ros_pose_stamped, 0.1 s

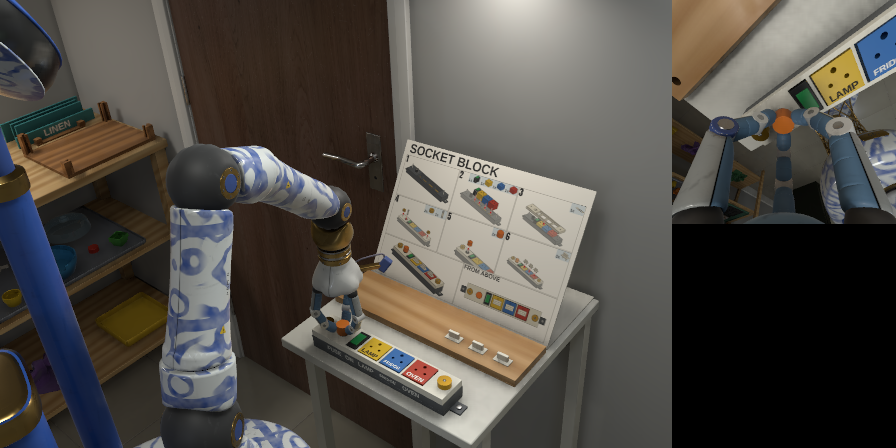R 406 202 65, 0 0 -100, -78 -62 0, 21, tips 0 -19 146, 16 9 146, -16 9 147. Base. Camera -102 -731 934, 41 75 -52, 84 -53 -10
pose: {position: {x: 0.4064, y: 0.2016, z: 0.0652}, orientation: {x: 0.901, y: -0.434, z: -0.002, w: 0.001}}
gripper: {position: 0.0207}
thumb: {thumb_x: 0.0000, thumb_y: -0.0190, thumb_z: 0.1465}
index: {index_x: 0.0158, index_y: 0.0086, index_z: 0.1465}
middle: {middle_x: -0.0158, middle_y: 0.0088, middle_z: 0.1466}
base: {forward: 0.0000, left: 0.0000, turn_left: 0.000}

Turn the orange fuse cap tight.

pose: {position: {x: 0.4064, y: 0.2017, z: 0.0670}, orientation: {x: 0.891, y: -0.454, z: -0.002, w: 0.001}}
gripper: {position: 0.0055}
thumb: {thumb_x: 0.0000, thumb_y: -0.0083, thumb_z: 0.1413}
index: {index_x: 0.0033, index_y: 0.0018, index_z: 0.1402}
middle: {middle_x: -0.0028, middle_y: -0.0006, middle_z: 0.1387}
